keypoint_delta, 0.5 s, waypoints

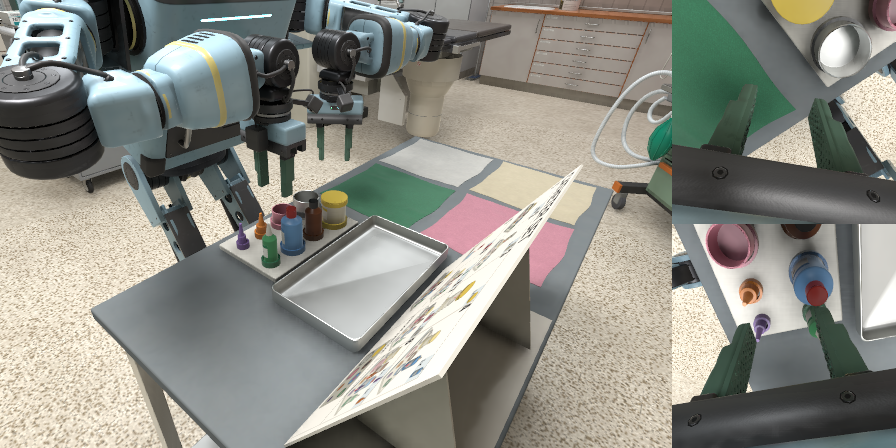R -101 327 637, -1 100 0, 78 1 -63, 50. L 5 335 802, 1 100 -1, -100 1 2, 44. Base. Camera 472, 1 54 84, 100 -3 0

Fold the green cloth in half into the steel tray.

R565504598502500501502500501 L589498597509500539494499463
